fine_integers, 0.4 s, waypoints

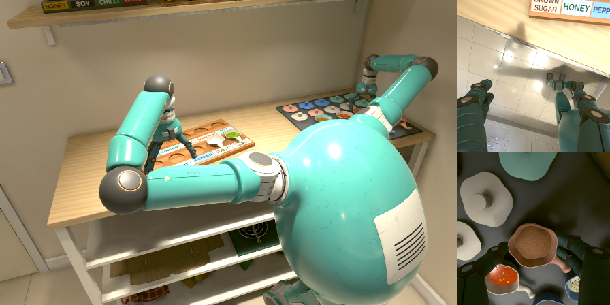R 375 -663 894, 1 1 -100, -86 -51 -2, 73, tips 0 -48 146, 12 42 147, -12 42 147. L 323 359 1056, 1 0 -100, 0 -100 0, 126, tips 0 75 145, 12 -74 147, -12 -74 147. Base. Camera -391 619 1578, 70 -45 -56, -57 -82 -4
37451,-66271,89407,-27136,15522,-71,7300,0,-4818,14569,1151,4209,14683,-1151,4176,14681,32317,35888,105566,-31381,-28,-89,12610,0,7513,14545,1151,-7406,14654,-1152,-7406,14654,0,0,0

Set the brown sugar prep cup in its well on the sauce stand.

37480,-66162,90824,-27136,15521,-71,5680,0,-4016,14567,1152,3652,14681,-1151,3809,14687,32318,35889,105565,-31381,-27,-89,12610,0,7513,14545,1151,-7406,14654,-1152,-7407,14654,2,-1,0
